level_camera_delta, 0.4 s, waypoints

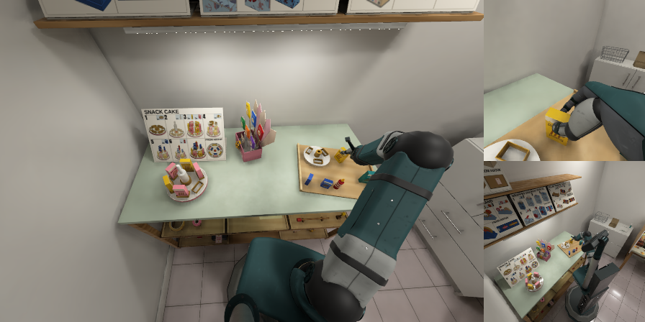R 571 685 570, -17 82 55, 95 0 30, 9, tips 15 30 124, 15 64 126, 6 43 72. Base. Head 19 54. Camera 774, 0 80 59, 100 0 0

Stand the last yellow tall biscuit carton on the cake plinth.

R501500501478480491496t500502500i500497499m500500499 B500500500
